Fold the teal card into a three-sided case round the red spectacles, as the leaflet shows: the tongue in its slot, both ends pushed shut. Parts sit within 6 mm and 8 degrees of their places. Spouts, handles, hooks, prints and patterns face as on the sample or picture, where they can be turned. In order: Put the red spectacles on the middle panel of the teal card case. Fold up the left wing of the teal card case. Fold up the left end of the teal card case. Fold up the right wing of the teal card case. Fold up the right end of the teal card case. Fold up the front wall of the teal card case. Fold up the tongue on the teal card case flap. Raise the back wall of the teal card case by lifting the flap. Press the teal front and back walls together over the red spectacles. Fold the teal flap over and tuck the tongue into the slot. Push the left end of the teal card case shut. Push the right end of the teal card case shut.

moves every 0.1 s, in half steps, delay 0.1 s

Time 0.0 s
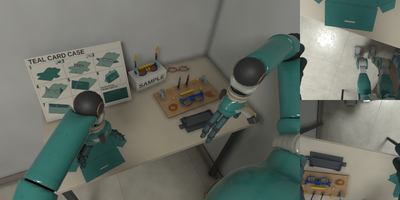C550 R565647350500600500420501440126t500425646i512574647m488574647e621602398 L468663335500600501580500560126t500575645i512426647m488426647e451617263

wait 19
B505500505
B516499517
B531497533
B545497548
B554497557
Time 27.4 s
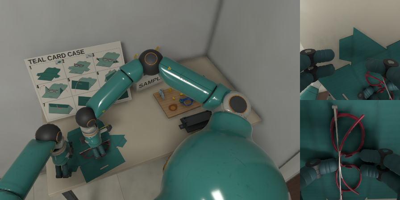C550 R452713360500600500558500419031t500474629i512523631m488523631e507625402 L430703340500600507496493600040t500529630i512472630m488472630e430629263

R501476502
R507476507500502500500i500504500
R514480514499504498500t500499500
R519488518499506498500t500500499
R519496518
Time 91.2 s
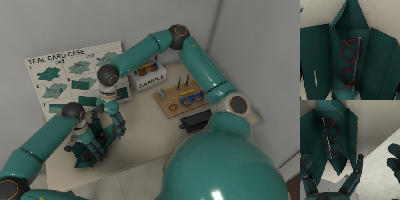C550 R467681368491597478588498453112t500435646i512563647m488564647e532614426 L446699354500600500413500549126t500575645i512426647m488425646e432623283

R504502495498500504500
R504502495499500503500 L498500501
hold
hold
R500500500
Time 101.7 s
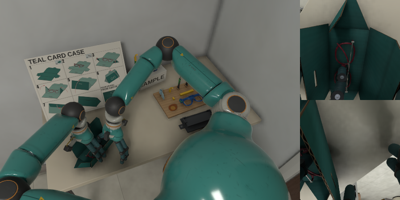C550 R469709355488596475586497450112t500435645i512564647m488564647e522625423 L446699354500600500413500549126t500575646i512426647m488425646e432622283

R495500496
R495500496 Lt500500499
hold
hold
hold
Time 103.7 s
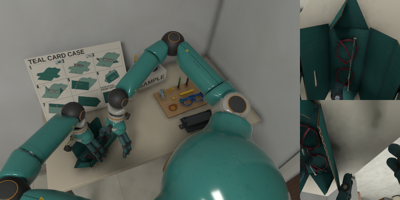C550 R472701359488596474586497450112t500435645i512564647m488564647e528621426 L446699354500600500413500549126t500575645i512426647m488425646e432622283

hold
R502476511504498495500t500505500i500496500m500496500 L502500499t500495500i500505500m500505500
R506448523507496488500t500513500i500488500m500489500e510468493 Lt500487500i500512500m500513500
R506428530509496482500t500512500i500488500m500489500 L503500498500502500500t500493501
R502424532512496478500i500488500m500489500 L503500498t500504500i500510499m500511500
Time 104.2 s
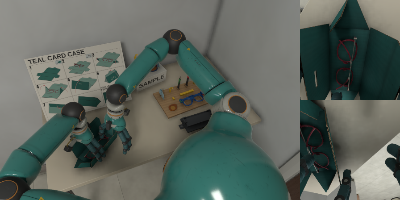C550 R473695361492597477587495451103t500440646i512559647m488560647e529618426 L446699354500600500413500549122t500570646i512431647m488431647e432622283

R495432532511496481500t500504500i500488498m500489500 L503500498i500511500m500512500
R492450527509498484500t500504500i500488494m500488496 L503500498500502500500i500511500m500512500
R492472517505500489500t500505500i500487489m500488492 L503500498i500512500m500512500
R493490507t500508498i500487486m500487486 L503500498i500511500m500497500
R492500506502500499500t500509495i500489490m500488487 Li500511500
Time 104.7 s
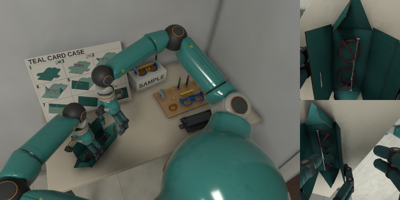C550 R472680369508599485586486451073t500450646i512539641m488541643e528612421 L447699354500600500414500550108t500574645i512448647m488449647e432622283

R493502504t500509492i500490494m500489491 Lt500497500i500499500m500501500
R493502504t500509489i500491498m500490496 L502500499t500493502i500499500m500508500
R493502504t500511488i500492499m500490499 Lt500490502i500502500m500511500
R493502504t500510492m500495500 Lt500490503i500506500m500509500
R493502504t500508496i500495500m500495500 L500502500
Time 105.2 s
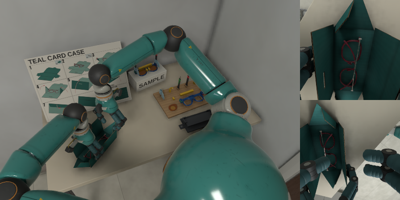C550 R470680370508599486586486451038t500467632i512523631m488523630e527613421 L447699353500600500413500550096t500566647i512454647m488453647e432622283

R493504504t500506499i500496500m500496500 Lt500491500i500509500m500509500
R495506503t500505500 Lt500492499i500509499m500509499
R495508503t500508500 Lt500492498i500509499m500509499
R494508502t500506500 L500502500t500492498i500510499m500509499
R494508502t500505500 L500504500t500491498i500509499m500509499
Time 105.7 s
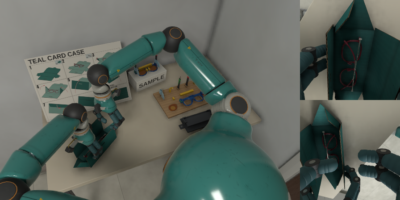C550 R468681371508599486586486451024t500477630i512518630m488518630e526614420 L447699353500600500413500550073t500554647i512465646m488464646e432623283

R494508502t500500499i500499500m500498500 Lt500491499i500509499m500509499
R495508503t500501498i500497499m500497499 Lt500491499i500509499m500509499
R495510503t500500499i500499500m500499500 Lt500492500i500508500m500508500
R495508503t500501500i500501500m500501500 Lt500492500i500507500m500508500
R495504503t500501501 L500502500t500492500i500507500m500507500
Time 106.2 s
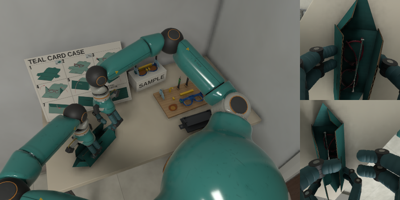C550 R467683372508599486586486451019t500480628i512516630m488516630e525615420 L447699353500600500413500550053t500544646i512475645m488474645e432623283

R493502504 Lt500492499i500507499m500508499
R493502504 Lt500495499
R495500503 Li500505500m500505500
R495500503 L502502499t500499500
R495500503 Li500502501m500502501
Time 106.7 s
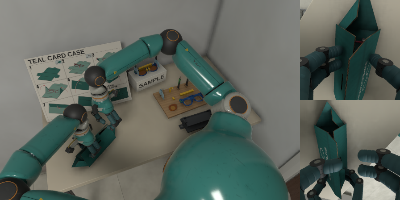C550 R465684373508599486586486451020t500481629i512518630m488518630e524616420 L447700353500600500413500550039t500538645i512482645m488482645e432623283

R493502504 L500502500
R493500504 Lt500499500
R495500503
R496500501 Lt500499500
R496500501
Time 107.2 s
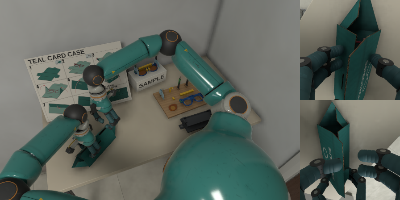C550 R464684374508599486586486451020t500481629i512518630m488518630e523616420 L447700353500600500413500550039t500538645i512483647m488482647e431623283

hold
hold
Lt500499500
hold
R498502501
R493502504 L501504502502502503500
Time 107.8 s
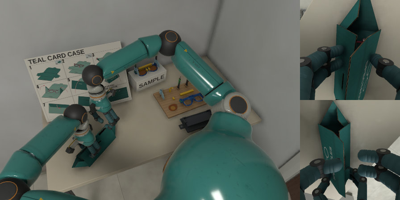C550 R463684374508599486586486451020t500481629i512518630m488518630e523616419 L447700353500600500413500550039t500539646i512483647m488482647e431623283

R487502506 L499506503503502505500e503492505
R482504509498502501500 L498508501504500507500t500499500e503494505
R479504512 L498508501504500507500
R479506512498502501500 L498510501503500505500
R478504510500502500500 L500510500
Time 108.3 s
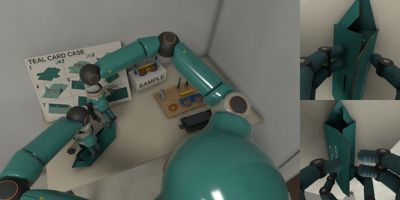C550 R460685376508599485586485451020t500481629i512518630m488518630e522618419 L447701354496600503414495551038t500539646i512484646m488484646e432622283

R478504510500504500500 L500508500499500503500
R478504510
R478504510498502501500
R479504509
R482504509501502502500
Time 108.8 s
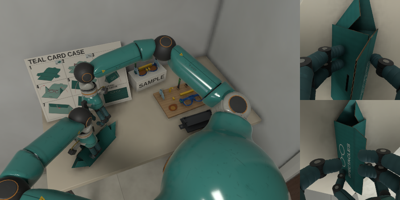C550 R454686378507598484585485449020t500481629i512518630m488518630e519621417 L447702354494600503414493551037t500538646i512484646m488484646e432622283

R484504508501502502500
R489502505
hold
hold
hold
L497506499
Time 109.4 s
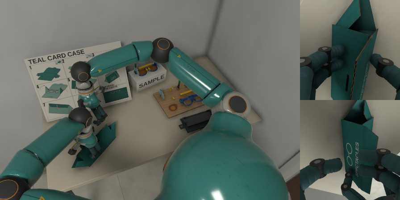C550 R451687380507599484584486448020t500481629i512518630m488518630e517622415 L447702354494600503414493551037t500538646i512484646m488484646e432622283

L496508501
L496510501
L498510501
hold
L499508498
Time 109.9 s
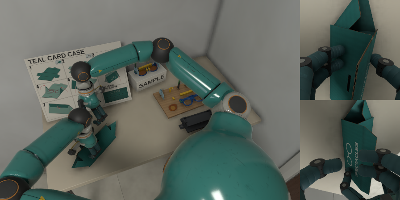C550 R451687380506599484584486448020t500481629i512518630m488518630e517622415 L447703354494600503414493551038t500539645i512484646m488483646e432623283

hold
hold
Li500497499m500497499
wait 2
Li500495500m500496500
Li500494501m500494501
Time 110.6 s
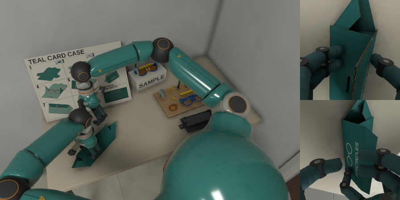C550 R451687380507599484584486448020t500481629i512518630m488518630e517622415 L446704354494600503414493551041t500539645i512482645m488481645e432623283

Li500494501m500493501
hold
Li500498501m500500501
Lm500503501
Li500498501m500503501
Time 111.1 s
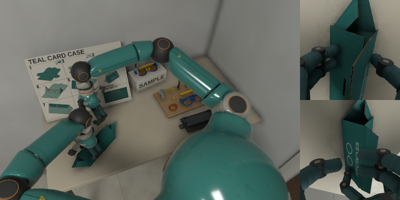C550 R451687380507599484584486448020t500481629i512518630m488518630e517622415 L447704354494600503414493551046t500539645i512476646m488475646e432623283

Li500499501m500504500
Lm500504500
Li500501500m500505499
hold
hold
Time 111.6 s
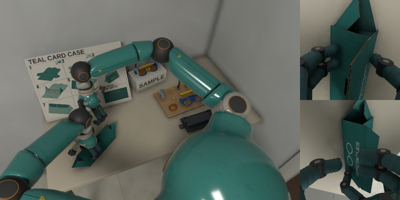C550 R451687380507599484584486448020t500481629i512518630m488518630e517622415 L447704354494600503414493551046t500539645i512475647m488477647e432623283

hold
R504508495
R511518491502500499500
R515526490504502499500
R517526489504502499500
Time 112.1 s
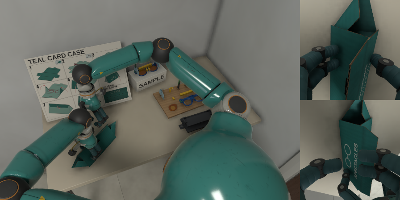C550 R452689378507599485584486448020t500481629i512518630m488518630e517622416 L447704354494600503414493551045t500539645i512476647m488477647e431623283

R516524487504500499500
R516520487
R517516489
R515514490
R512518492i500501501
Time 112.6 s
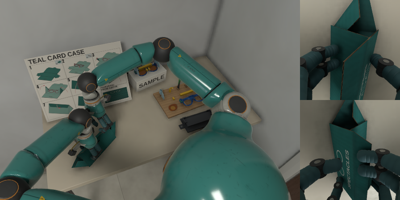C550 R457694375507599488584488447019t500481629i512517629m488518630e518622417 L447704354494600503414493551045t500539645i512476647m488477647e431623283

R510520493i500502502e500498500
R507520496
R505518497i500504503
R503514498
Ri500506505
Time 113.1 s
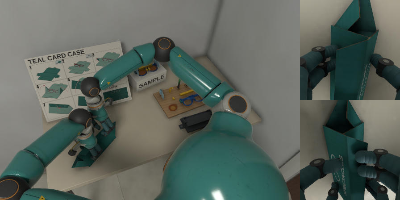C550 R458698374507599488584488447018t500481629i512514628m488517630e518622417 L447704354494600503414493551045t500539645i512476647m488477647e432623284

Ri500507505
Ri500507506
Ri500507505
hold
Ri500503502
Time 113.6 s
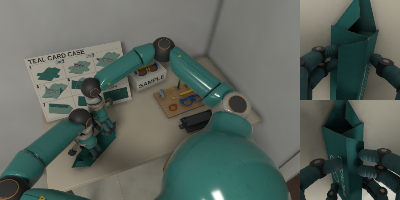C550 R459699374507599488584488447021t500481629i512521633m488518630e518623417 L447704354494600503414493551045t500539645i512476647m488477647e432623284

hold
Ri500500501
R500504500i500499500
R500508500501500502500
R500510500502500503500i500499499
R500510500503500505500i500499499
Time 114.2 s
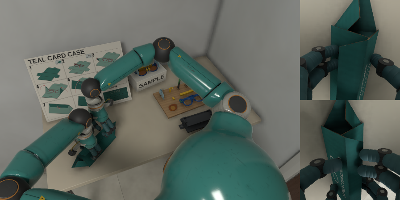C550 R459699374506599488584488447021t500481629i512520632m488518630e518623418 L447704354494600503414493551045t500539645i512476647m488477647e432623284

R498508501504500507500i500499499
R498508501504500507500i500498500
R498508501504502507500
R498506501503502505500
R500504500502500503500
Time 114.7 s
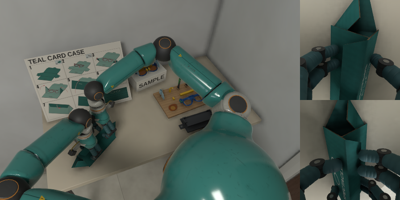C550 R459701374500600492584495446020t500481629i512518631m488518630e519621418 L447704354494600503414493551045t500539645i512476647m488477647e432623284

hold
hold
Li500496500m500495500
Rt500500501
Li500496500
Lt500501500i500496500m500495500
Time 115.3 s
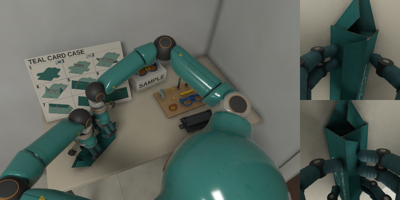C550 R459701374499600492584496446020t500481630i512518631m488518630e519621418 L446704354494600503414493551048t500538646i512473647m488474647e432623284

Rt500501500i500499500 Lt500501500i500496500m500495500
Lt500501500i500496500m500495500
Lt500499500i500496500m500495500
Lt500499500i500496500m500495500
Li500496500
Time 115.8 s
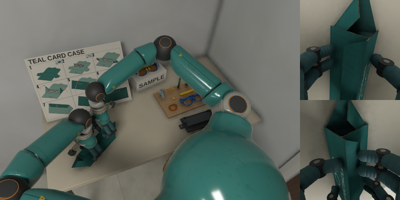C550 R459701374499600492584496446020t500480630i512518631m488518630e519621418 L446704354494600503414493551054t500539645i512468647m488468647e432623284

hold
hold
hold
R498502501t500502499
hold
hold
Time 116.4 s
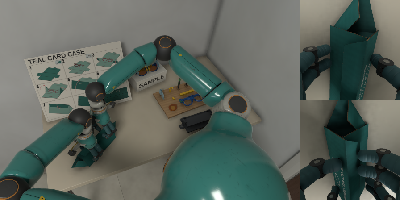C550 R459701374500600492584496446020t500481630i512518631m488518630e519621418 L447704354494600503414493551057t500539645i512464647m488465647e431623284

R498500501
Ri500498500
R498500501
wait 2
R498502501m500496500
Rt500499500i500499499
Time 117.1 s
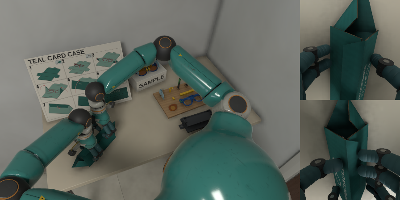C550 R458701374500600492584496446019t500482629i512518631m488518630e519621418 L446704354494600503414493551057t500539645i512464647m488465647e431623284

R498504501m500496500
Rt500501500i500498499m500499500
R498506501t500504499i500497499m500498499
Rm500499499
Rm500498499
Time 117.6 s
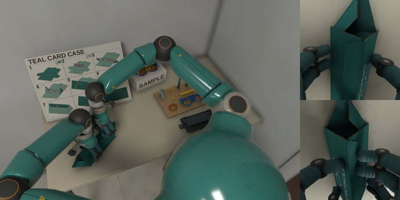C550 R458702374499600492584496446017t500482629i512517630m488516630e519622418 L446704354494600503414493551057t500539645i512464647m488465647e431623284

Ri500497499m500497499
hold
Rt500502499
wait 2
Lt500502501i500498500m500498501
Lt500511503i500489502m500489502
Lt500523503i500480502m500477503
Lt500530500i500469500m500467500
Lt500523498i500471498m500475499
Lt500515497m500486497
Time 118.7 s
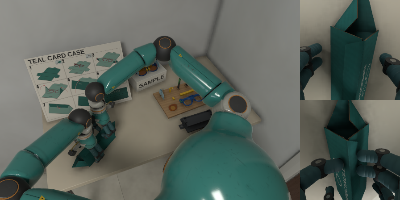C550 R458702374499600492584496446017t500482629i512517630m488516630e519622418 L447704354494600503414493551098t500560649i512445649m488443650e431623284

Lm500492498
Lt500503499
Lt500502499
L500492500t500492500i500508500m500509500
L500478500t500488500i500512500m500512500
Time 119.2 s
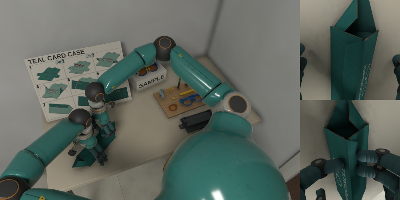C550 R458702374499600492584496446017t500482629i512517630m488516630e519622418 L447704354494600503414493551126t500574646i512426647m488426647e431623284

L499466498500496500500
L496464493499492498500t500492499i500509499m500509499
L491466487501488497500t500494499i500510499m500510499
L488472479501484497500t500494500i500511500m500511500
L488478474498478497500t500494500i500511500m500512500
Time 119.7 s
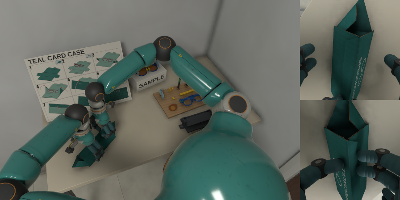C550 R458702374499600492584496446017t500482629i512517630m488516630e519622418 L446696353495600503411494546100t500560646i512442647m488443647e432620280

L486482471498474497500t500493500i500512498m500512497
L482484469499472496500t500493500i500511495m500512494
L481486467499472496500t500492500i500512489m500513487
L483486468499472496500t500492499i500513486m500512487
L483488468498472497500t500491495i500507491m500504493
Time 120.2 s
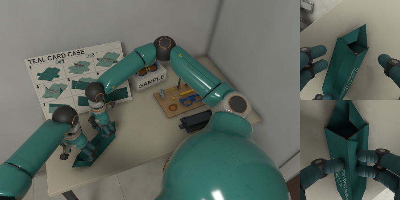C550 R458702374499600492584496446017t500482629i512517630m488516630e519622418 L442691345498600501403497524072t500550646i512461642m488462641e432618271

L484494469497472495500t500491491i500503494m500503495
L487506473498474494500t500490488i500501498
L493520478499476496500t500490491i500499500m500500499e501504480
L498536482499478498500t500494500i500502499m500502499e499506488
L499546488499482498500t500501500i500501499m500501500e496514498
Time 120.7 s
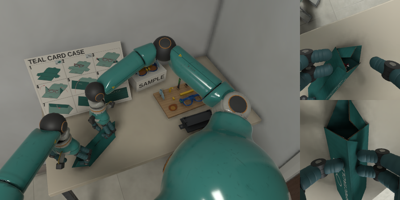C550 R458702374499600492584496446017t500483629i512517630m488516630e519622418 L439692336502600500400502498048t500533633i512468632m488469631e433619263

L500552493499486498500t500500496e493520500
L502548496499490498500t500499496e494514506
L502542499t500497498i500503499m500503499e494514506
L500530500t500500499i500499500m500499500e496510505
L500514500t500499499i500501500m500501500e498504501
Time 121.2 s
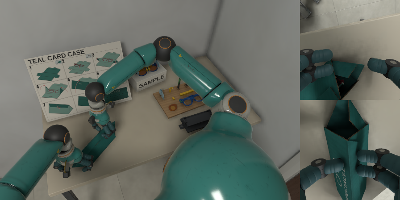C550 R458702374499600492584496446017t500483629i512517630m488516630e519622418 L439704335503600500401503488045t500532631i512470630m488470631e432622264

Lt500500498i500499500m500498500
Li500499500m500499500
hold
R500504500 L501506502500498500500
R500508500 L506518506
R500510500 L512520511500498500500
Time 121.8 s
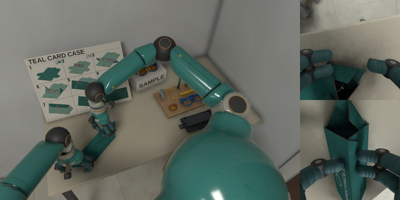C550 R458702374499600492584496446017t500483629i512517630m488516630e519622418 L439706335503600500401503487045t500532629i512470630m488470630e431623265

L516512523
L515502526
L512494521
Rt500501501m500497498 L511488517
L511488517
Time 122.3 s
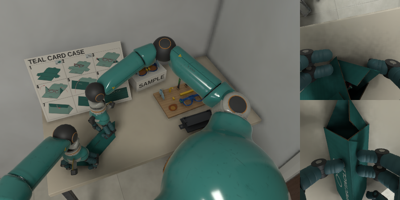C550 R458702374499600492584497446016t500483628i512517630m488516630e519622418 L443708340503600500401503487045t500532629i512469630m488470630e431624271

L509492518
L508496516
L508498516
L510500515
L508500512
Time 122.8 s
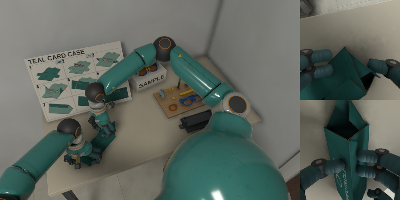C550 R458702374499600493584497446016t500483628i512517630m488516630e519622418 L446706344503600500401503486045t500532629i512469630m488470630e431623275

L503502508
hold
Lt500499501
hold
Ri500497498
L502502503
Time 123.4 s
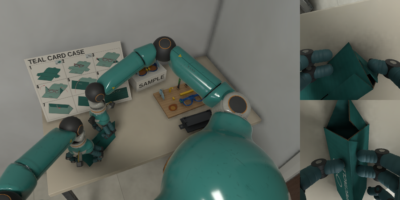C550 R458702374499600493584497446016t500483628i512517630m488516630e519622418 L446706346503600500401503486045t500532629i512469630m488470630e431623276

L503502505
hold
L502502503
L503502505
L502502506t500499500
